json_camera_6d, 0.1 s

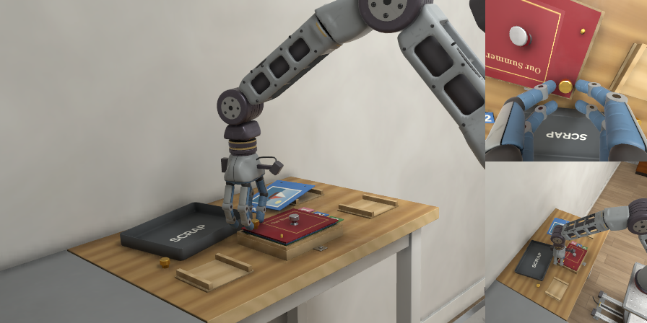R 10 126 1307, 6 97 24, -47 24 -85, 29, tips 19 -23 147, 18 22 146, -18 22 146, -18 -23 146. Base. Camera 492, -6 -97 -24
{"arm": {"position": [0.010, 0.126, 1.307], "rotation": [0.878, 0.066, -0.473, -0.474, 0.239, -0.847], "gripper": 0.029, "thumb": [0.019, -0.023, 0.147], "index": [0.018, 0.022, 0.146], "middle": [-0.018, 0.022, 0.146], "ring": [-0.018, -0.023, 0.146]}, "base": [0.000, 0.000, 0.000]}

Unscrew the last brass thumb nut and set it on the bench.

{"arm": {"position": [0.017, 0.124, 1.313], "rotation": [0.493, 0.183, -0.851, -0.868, 0.169, -0.466], "gripper": 0.029, "thumb": [0.019, -0.023, 0.147], "index": [0.018, 0.022, 0.146], "middle": [-0.018, 0.022, 0.146], "ring": [-0.018, -0.022, 0.146]}, "base": [0.000, 0.000, 0.000]}
